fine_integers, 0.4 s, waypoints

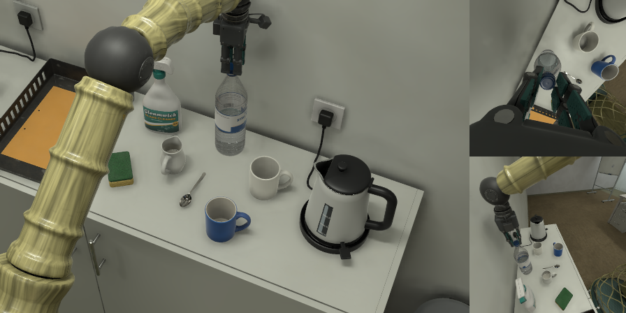R 933 -173 320, 0 0 -100, -95 -32 0, 27. Camera -217 -790 1553, 56 29 -77, 49 -87 3
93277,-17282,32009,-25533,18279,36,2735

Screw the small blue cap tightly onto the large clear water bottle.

93381,-17271,30958,-15460,27382,-34,32
